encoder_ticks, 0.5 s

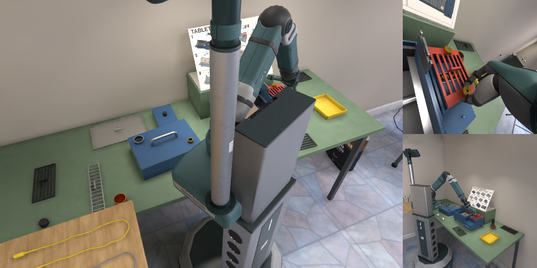R joints 84 38 109 -4 -2, 135 -575 158, -2 -1 -100, 13 -99 1, 8, tips 8 30 124, 22 60 126, 7 45 70. Torso joints 650. Base. Camera -329 499 960, 52 -51 -69, -72 -69 -3
3004,2475,3284,2007,2026,8,8,30,124,22,60,126,7,45,70,650,0,0,2048

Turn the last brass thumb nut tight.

3003,2474,3285,2007,2026,14,15,25,124,15,66,125,7,45,69,650,0,0,2048
